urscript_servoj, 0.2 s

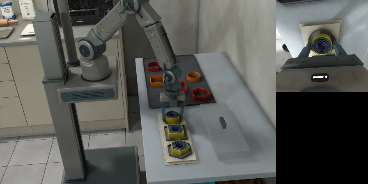R joints 36 41 -1 114 0 24 53, 427 -274 35, -1 -1 -100, 100 0 -1, 74. Torso joints 551. Base. Camera 255 -1524 949, 1 85 -52, 100 -5 -6
servoj([0.6248, 0.7231, -0.0166, 1.9936, 0.0070, 0.4266, 0.9301])
rq_move(82)
set_torso([0.551])
set_base([0.000, 0.000, 0.0000])

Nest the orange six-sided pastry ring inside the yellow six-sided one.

servoj([0.6236, 0.6891, -0.0182, 2.0020, 0.0082, 0.4518, 0.9286])
rq_move(66)
set_base([0.000, 0.000, -0.0002])
